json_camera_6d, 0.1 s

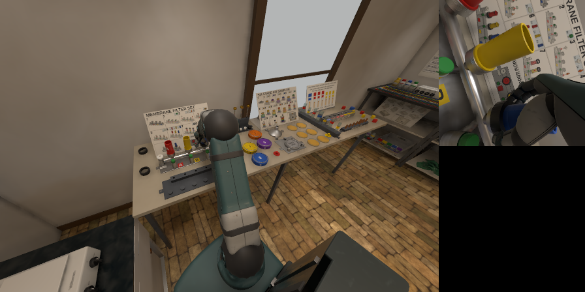R -104 -24 967, 28 53 80, -67 -49 56, 53, tips 15 14 124, 24 81 125, 6 83 125. Base. Head -38 41. Camera 709, 0 -76 -65
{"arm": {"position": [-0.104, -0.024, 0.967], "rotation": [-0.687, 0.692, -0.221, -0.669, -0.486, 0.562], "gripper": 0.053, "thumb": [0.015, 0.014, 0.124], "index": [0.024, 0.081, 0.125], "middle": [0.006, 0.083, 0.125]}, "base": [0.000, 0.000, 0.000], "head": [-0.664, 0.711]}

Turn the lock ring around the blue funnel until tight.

{"arm": {"position": [-0.103, -0.023, 0.967], "rotation": [-0.708, 0.669, -0.227, -0.653, -0.496, 0.572], "gripper": 0.036, "thumb": [0.017, 0.036, 0.120], "index": [0.023, 0.068, 0.124], "middle": [0.006, 0.070, 0.123]}, "base": [0.000, 0.000, -0.001], "head": [-0.664, 0.711]}
